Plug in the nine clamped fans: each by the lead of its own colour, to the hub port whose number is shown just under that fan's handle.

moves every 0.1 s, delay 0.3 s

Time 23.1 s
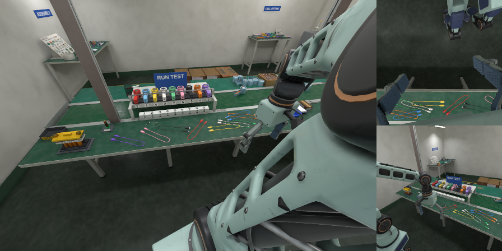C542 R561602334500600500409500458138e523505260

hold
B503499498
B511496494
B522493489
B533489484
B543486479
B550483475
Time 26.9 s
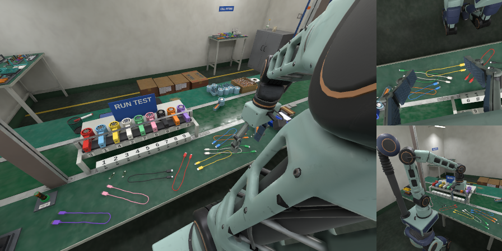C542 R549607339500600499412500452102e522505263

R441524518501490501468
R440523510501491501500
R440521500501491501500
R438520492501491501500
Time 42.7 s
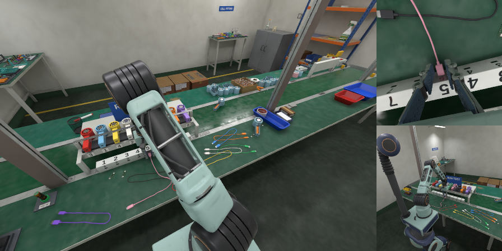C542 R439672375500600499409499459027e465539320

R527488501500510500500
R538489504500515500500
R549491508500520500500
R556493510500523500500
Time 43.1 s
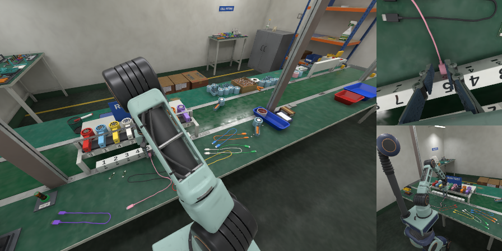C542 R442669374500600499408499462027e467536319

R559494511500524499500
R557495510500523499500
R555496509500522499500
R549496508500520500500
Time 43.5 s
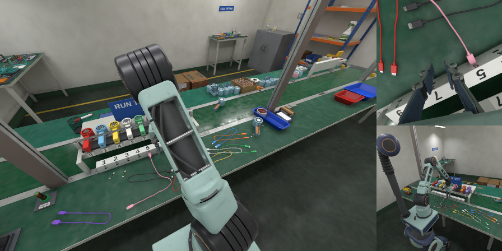C542 R462665377499600500401499489027e475530319

R535496507500515500500
R523498504500509499500
R511499502500504499500
R504500500
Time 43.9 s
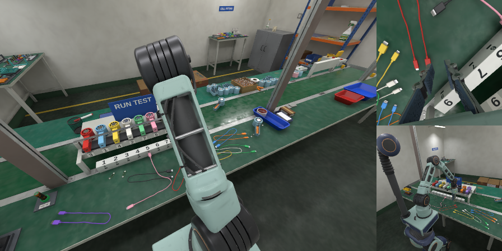C542 R485663381499600500402499522027e484528321

R501500500
hold
hold
R499504498
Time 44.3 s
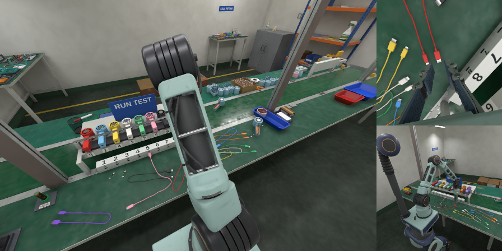C542 R492662382500600500405499531027e486528322

R499510496
R498519493
R497526491
R497526491
R499522494
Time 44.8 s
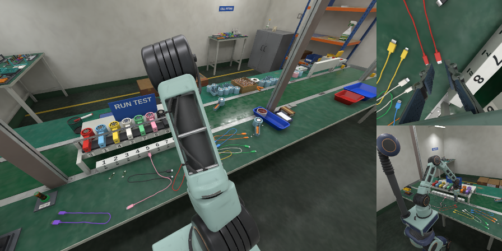C542 R491664381500600500405500530027e486528323

R500513498500500500500
R500508499
hold
R500501500
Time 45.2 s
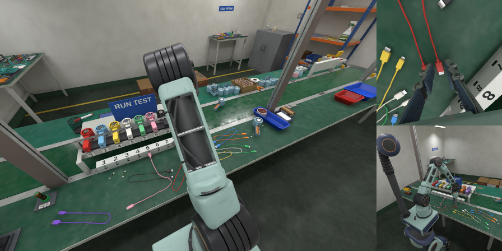C542 R490674378500600500405500530027e485533327

R500500500500500500480
hold
hold
hold
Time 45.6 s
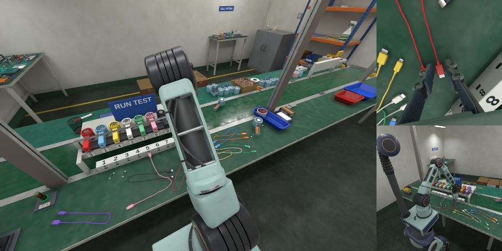C542 R490677378500600500405500530027e485534328

hold
hold
hold
hold
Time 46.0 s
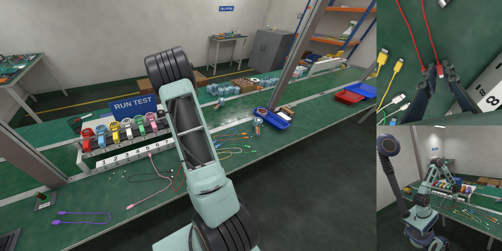C542 R490677378500600500405500530015e484534328

R500497500
R500492500
R496485498500498500500
R490478494500496500500
R482471487500493499500
R474466480500490499500
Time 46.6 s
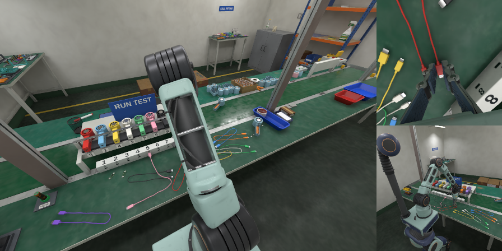C542 R490675377500600500405500530015e485533327

R468465475500489499500
R464468472500488500500
R460473471499487500500e494484465
R457480473500487500500
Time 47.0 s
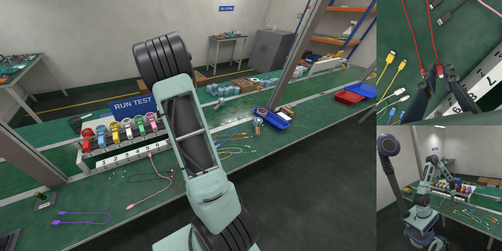C542 R483663372501600501402500520015e483525316

R453491474500487500500
R449498475500486500500
R447504477500487500500
R448508479500487500500
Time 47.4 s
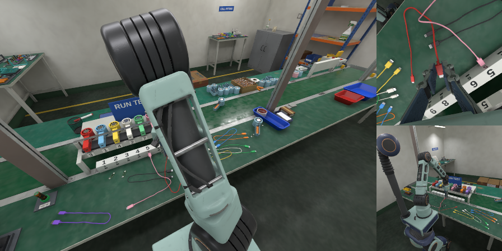C542 R466651361501600502400501502015e481517301

R448513484500487501500
R448517490500487501500
R450523497500488501500
R455527504500489501500
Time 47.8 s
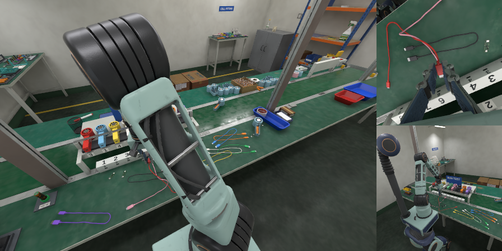C542 R443652351501600502402502482015e473519296

R464528512501491501500
R474526518501494501500
R483522521
R491516519
